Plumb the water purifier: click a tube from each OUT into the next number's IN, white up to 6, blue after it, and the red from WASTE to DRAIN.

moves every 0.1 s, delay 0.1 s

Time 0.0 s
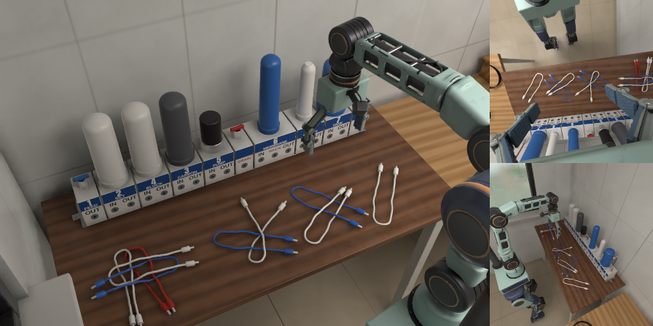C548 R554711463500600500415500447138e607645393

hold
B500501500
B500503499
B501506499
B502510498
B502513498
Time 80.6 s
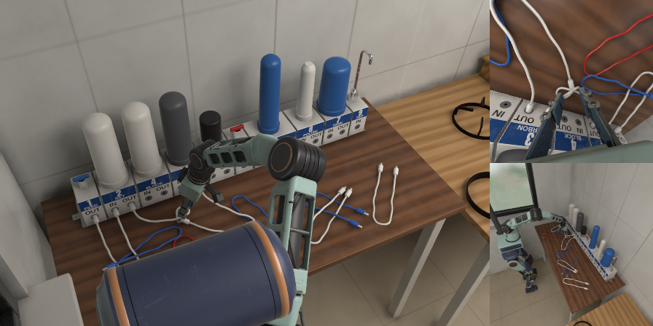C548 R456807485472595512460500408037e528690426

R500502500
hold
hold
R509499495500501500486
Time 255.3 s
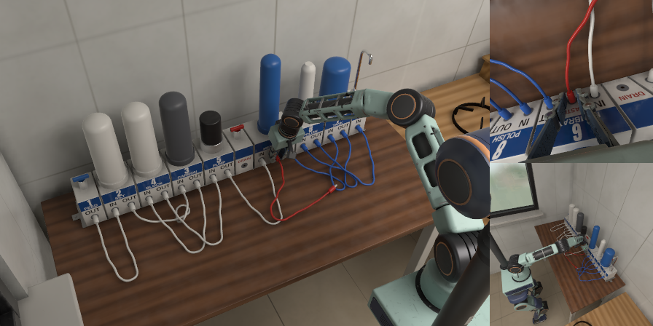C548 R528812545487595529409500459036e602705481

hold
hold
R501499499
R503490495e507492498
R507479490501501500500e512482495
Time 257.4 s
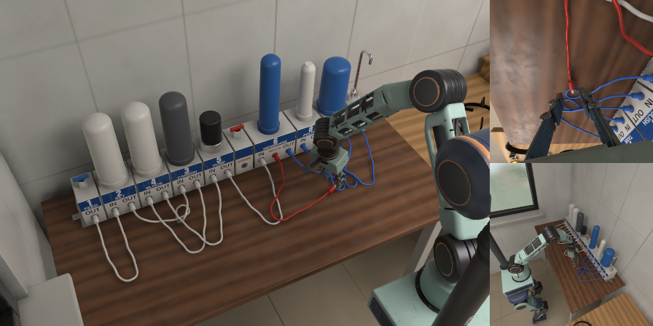C548 R571807514521595523425500567037e605675464

hold
hold
R499507501501502499500
R498515501502505498500
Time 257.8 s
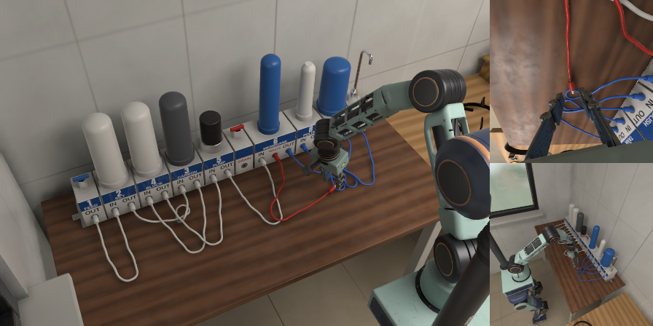C548 R571808514521595523426500568037e604676465

R497520501503506498500e486515509
R498520501503506497500
R500518501
R500515501
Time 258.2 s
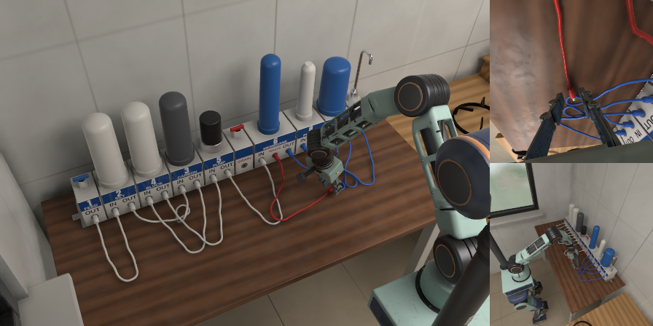C548 R570817514527593525432500573037e598683468

R500510500
R500506499
R500503500
hold
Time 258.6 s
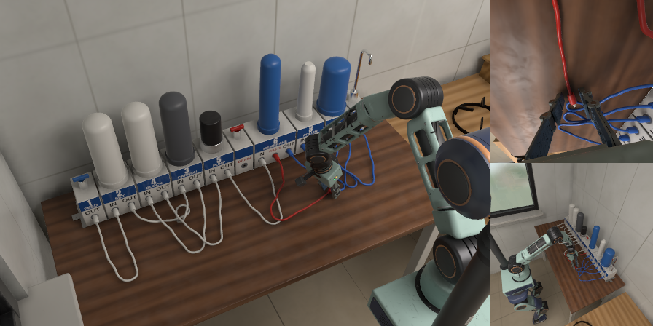C548 R570820514527593525432500573037e597684469

hold
R500501500500500500463
hold
hold
hold
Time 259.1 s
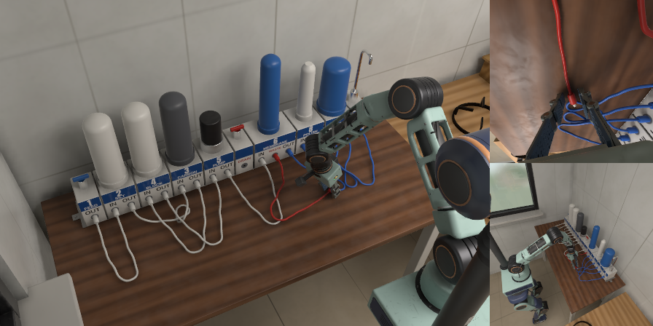C548 R570820514527593525432500573022e597684469

hold
hold
hold
hold
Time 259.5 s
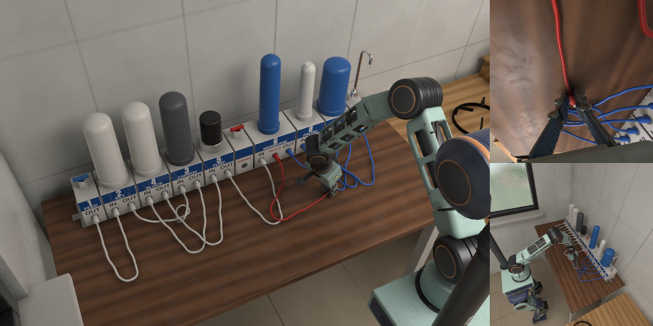C548 R570820514527593525432500573014e597684469

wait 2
R500488500
R499474500500499500500
R493460500500494500500
R484452500499488500500e515474482
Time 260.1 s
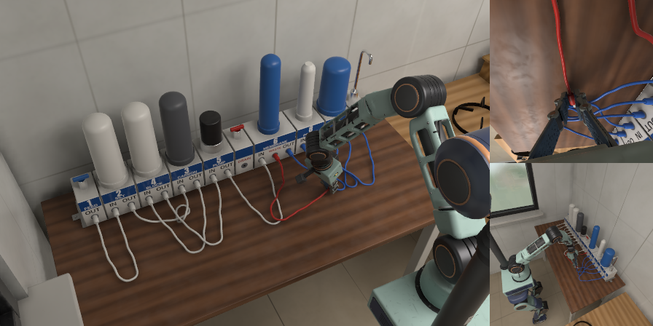C548 R570813514526593525430500571014e600678465

R473456500499481500500e513480486
R464467501499475501500
R456480502499473501500
R451488503499472500500
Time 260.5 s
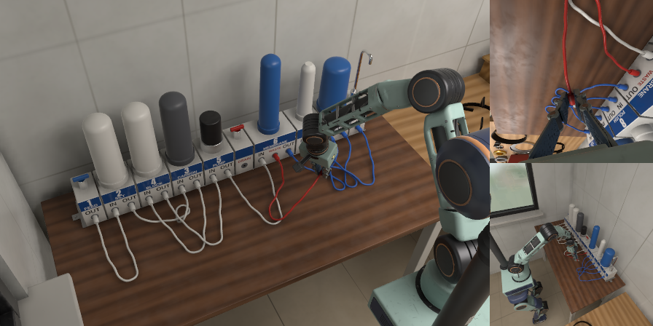C548 R556795515516594531411500546014e603672460

R450496503499472500500
R448499503498472501500e493516512
R449502502498472501500e493520515
R451506503499472501500e490522515
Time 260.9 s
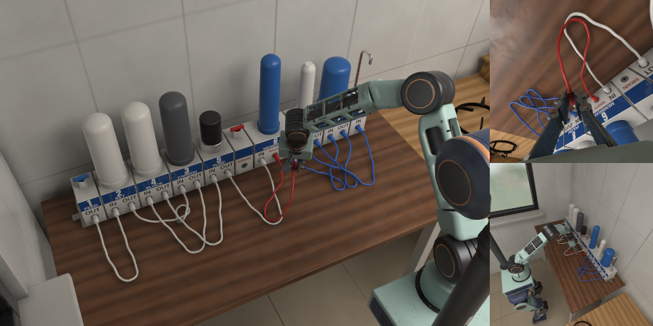C548 R534793516502595532400501505014e599679465

R450512503500472501500e487526516
R453520504499473500500
R460528508499480500500
R470533511500489501500
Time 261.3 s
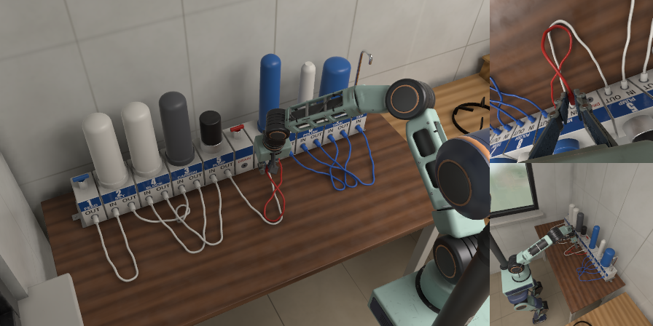C548 R514800519490595529406501466014e592693473

R480531515501495501500
R489525517
R494516515
R496509511
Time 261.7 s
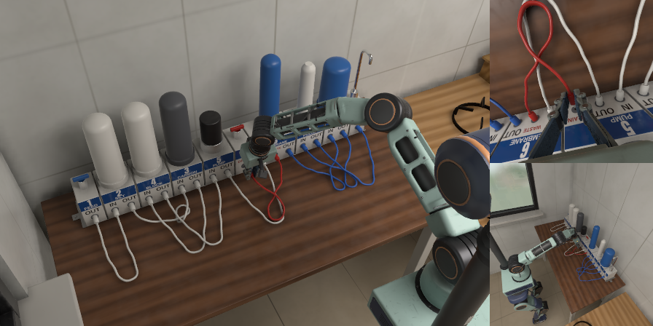C548 R506812525488595528409500459014e585704476

R498504506
R500501502
hold
hold
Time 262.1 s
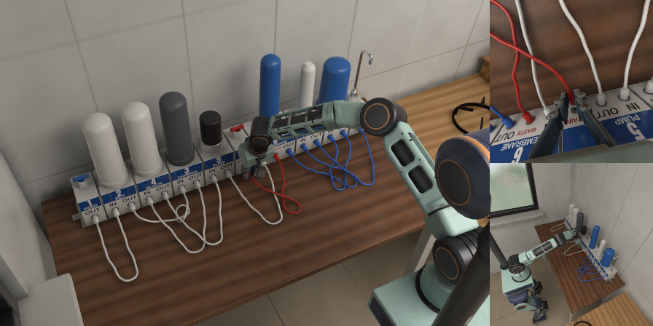C548 R505814527487595528409500459014e585706476

R500499502
R499499503
R499499503
R498500503
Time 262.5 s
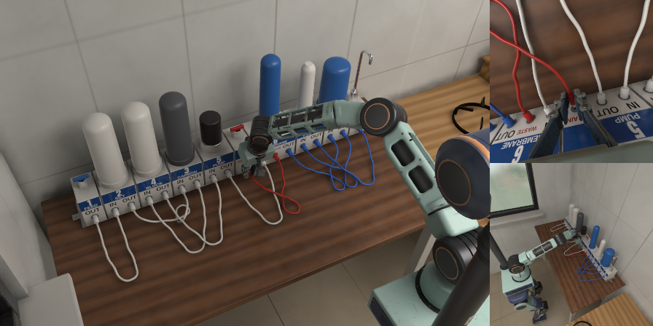C548 R505813528488595528409500459014e585706476

R498499504
R498499504
R498499504
R498499505
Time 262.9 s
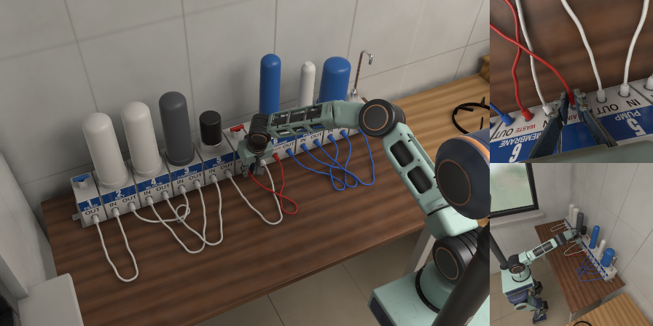C548 R504813529488595528409500459014e584708476

hold
hold
hold
R498499504
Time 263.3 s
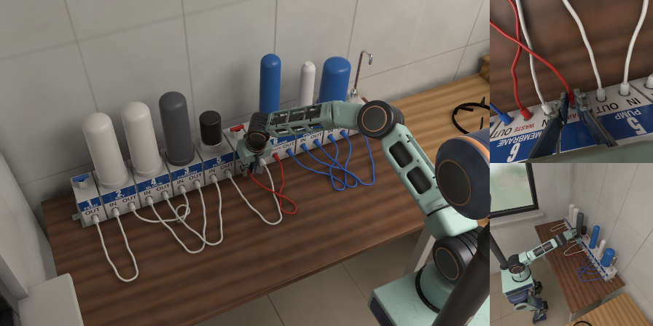C548 R503813530488595528409500459014e584708476

R497498507501500501500
R497498508
R496497509502500501500e501505502
R495497511503500501500e500504501
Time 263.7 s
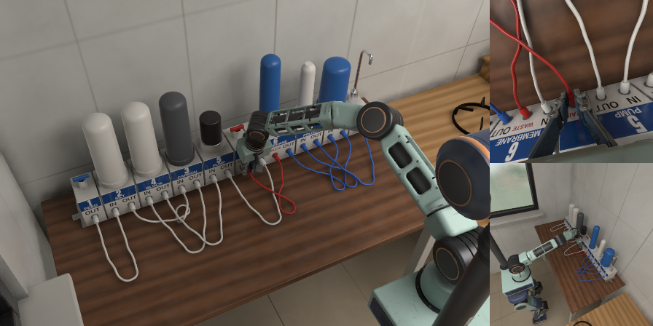C548 R503813532488595528409500459014e583710477

R495496512503500502500
R495495512
R494495515504500503500
hold
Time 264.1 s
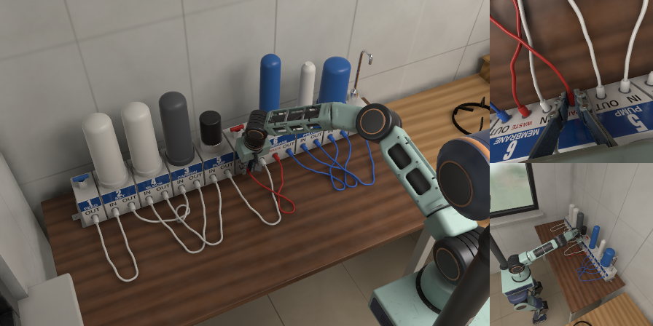C548 R503813532488595527409500459014e583712477

R494495514
R496496510503500502500
R498497506502500502500
R499498503
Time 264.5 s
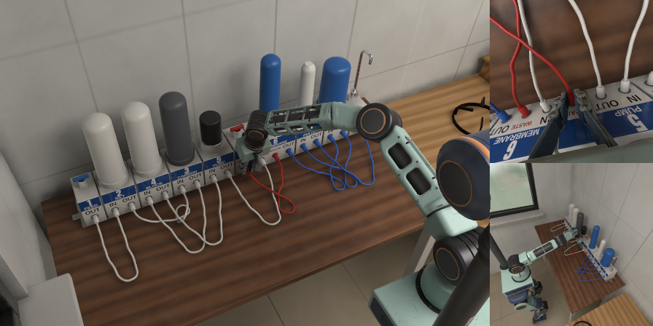C548 R503813532488595528409500459014e583711477

R500498501502501501500
hold
R500498501501500500500
hold
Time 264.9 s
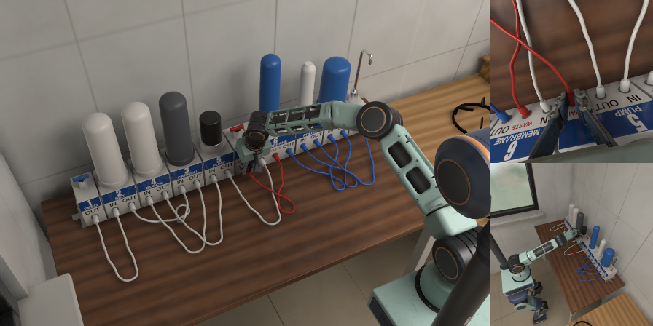C548 R503813532487595528409500459014e583710477

hold
R500499502500500500500
R499499502499500500522
hold
hold
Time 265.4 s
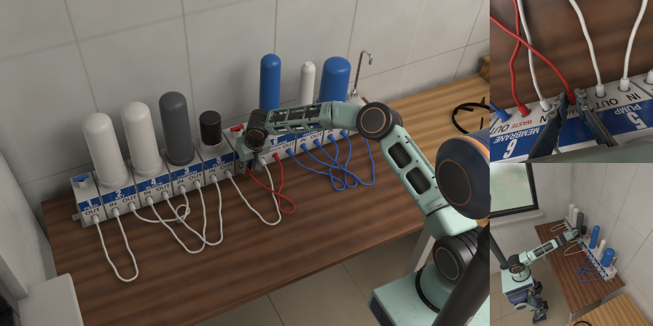C548 R502813533487595527409500459028e583711477

hold
R501499499501500500523
R503490495
R505479489
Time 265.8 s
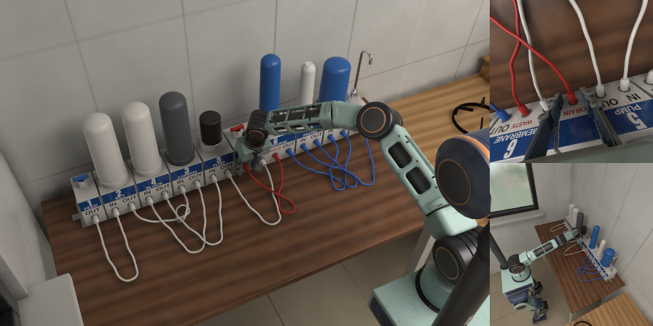C548 R503811532487595528409500459054e584708476

R507468479501500501500
R509461469502500501500e518457488
R511458462502500501500
R511460458502500501500
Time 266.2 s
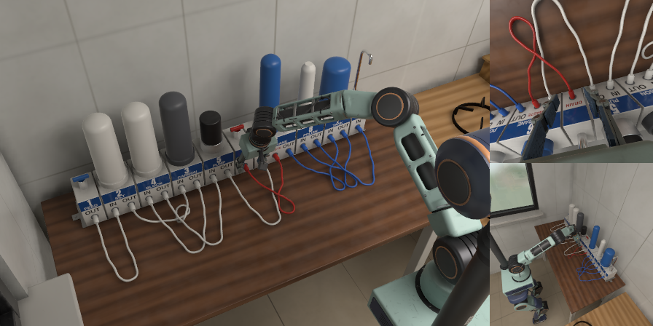C548 R506795519485594531409499459060e591690471

R511462457503500501500
R510463456503500501500e514458470
R510466460503500501500e514465472
R509470465502500501500e513471473
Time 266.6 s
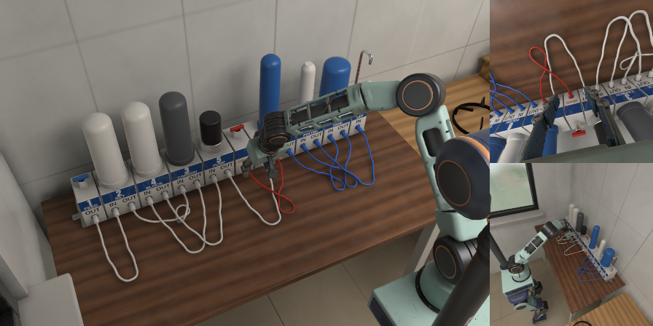C548 R511779501483591537409500459060e597671458

R507475471501500500500e510477477
R505480478501500500500e507484482
R503486485
R502491490
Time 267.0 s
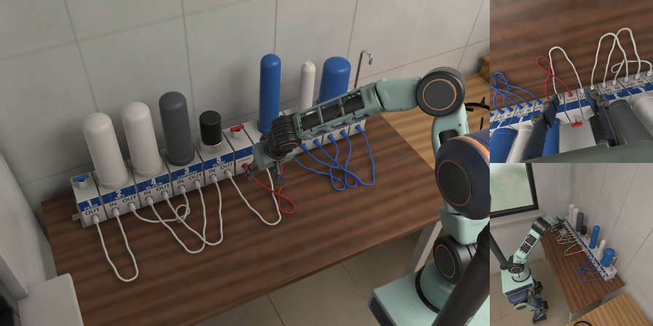C548 R513770490482590539409500459060e601663449

R501496495
hold
hold
hold
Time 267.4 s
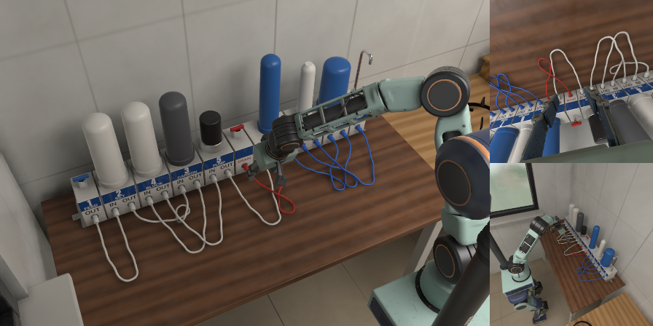C548 R514769489482591538409500459060e602662448

hold
hold
hold
hold
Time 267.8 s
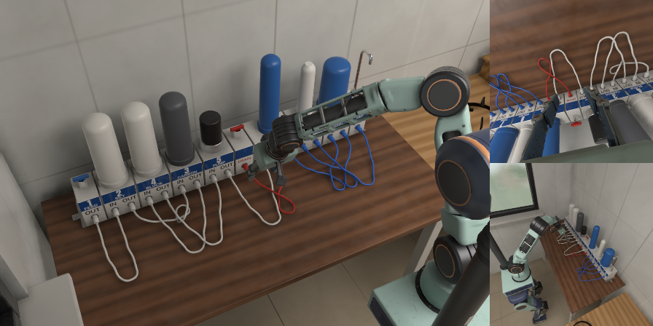C548 R514769489482591538409500459060e602662448

hold
hold
hold
hold
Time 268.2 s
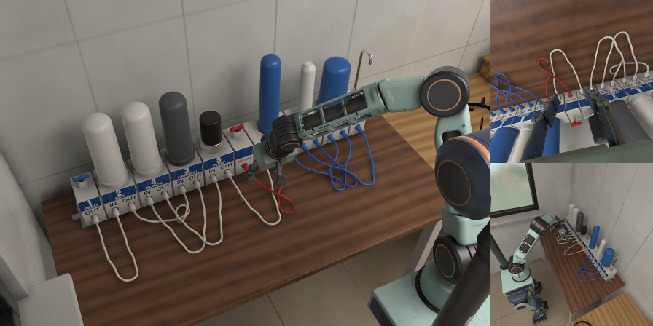C548 R514769489482591538409500459060e602662448

done
